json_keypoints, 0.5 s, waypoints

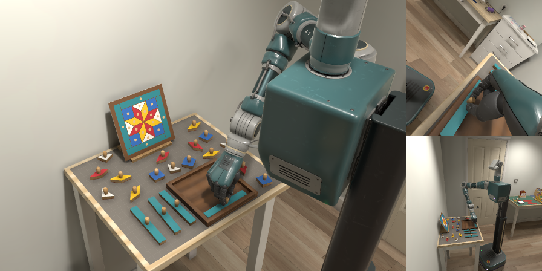R 279 -73 39, -2 1 -100, -1 100 1, 1, tips 15 35 125, 16 59 126, 6 44 65, -10 42 58, -21 41 52. Camera -163 673 923, 46 -65 -61, -80 -60 3
{"arm": {"points": [282.1, -74.9, 158.9, 279.3, -84.0, 38.8, 279.1, -62.6, 39.1], "thumb": [14.9, 34.9, 124.7], "index": [15.7, 58.5, 125.7], "middle": [6.4, 44.1, 65.2], "ring": [-9.8, 41.5, 57.5], "little": [-21.3, 40.8, 52.3]}}

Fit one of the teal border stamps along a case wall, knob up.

{"arm": {"points": [279.5, -74.3, 158.5, 278.1, -82.1, 38.3, 277.9, -62.1, 38.7], "thumb": [16.9, 44.1, 122.6], "index": [16.7, 50.9, 123.5], "middle": [6.3, 44.0, 65.0], "ring": [-10.6, 42.3, 57.6], "little": [-20.9, 40.8, 52.2]}}
